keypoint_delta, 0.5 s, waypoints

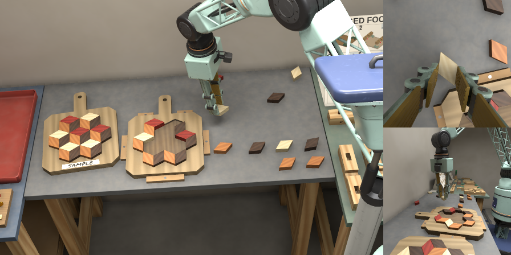R -11 1397 1297, 13 99 -4, -33 0 -94, 33. Base. Camera 2285, -5 76 65, 100 6 0

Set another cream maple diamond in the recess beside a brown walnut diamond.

R381507494496501485491501506 B500500500
